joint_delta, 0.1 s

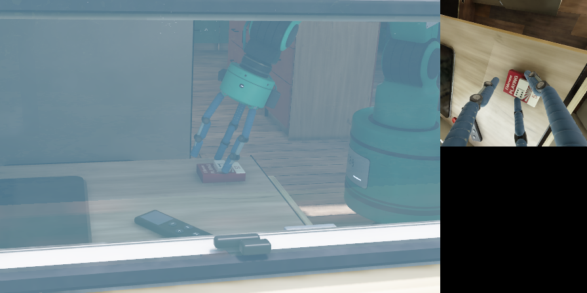R joints -35 9 27 98 -26 30 -94, 663 368 42, 38 0 -93, -47 -86 -19, 69. Torso joints 43. Camera 960 1654 519, -22 -92 -32, -97 22 4

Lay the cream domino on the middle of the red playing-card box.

R498496498502501504500501
